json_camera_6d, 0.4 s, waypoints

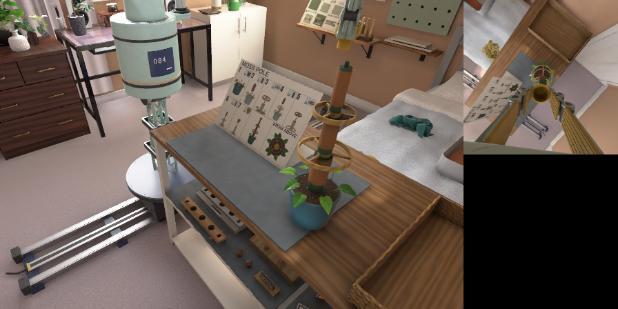R 233 -263 590, -3 79 61, -36 56 -75, 47. Camera 698, 2 -80 -60
{"arm": {"position": [0.233, -0.263, 0.590], "rotation": [0.932, 0.241, -0.269, -0.360, 0.558, -0.748], "gripper": 0.047}}

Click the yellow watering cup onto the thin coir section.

{"arm": {"position": [0.245, -0.244, 0.592], "rotation": [0.934, 0.226, -0.276, -0.356, 0.557, -0.750], "gripper": 0.035}}
